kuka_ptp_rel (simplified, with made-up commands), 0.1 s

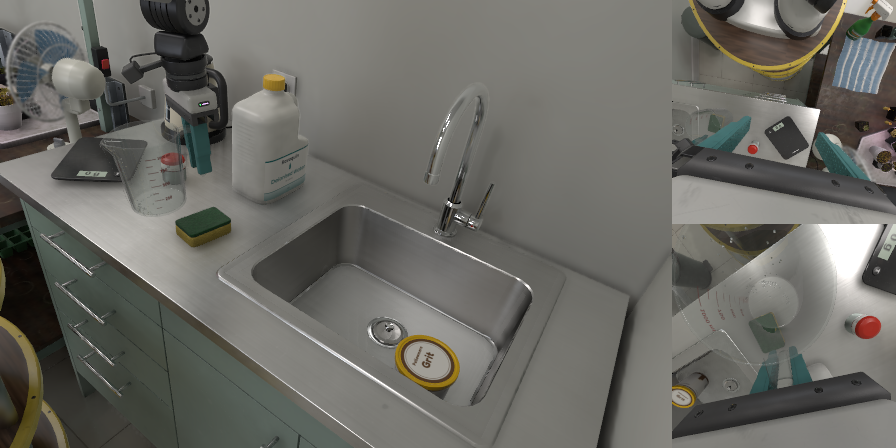R joints -17 30 -11 103 -10 45 28, 607 -113 283, 8 -5 -100, 24 97 -3, 20. L joints -15 -9 -3 108 -10 83 13, 403 152 537, 0 0 -100, 0 100 0, 110. Camera 153 -731 681, 69 46 -56, 62 -77 12

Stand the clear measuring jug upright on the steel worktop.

R: PTP_REL {A1 -0.80, A2 1.33, A3 1.37, A4 -1.36, A5 0.35, A6 1.03, A7 -0.89}
R: GRIP(0.0)
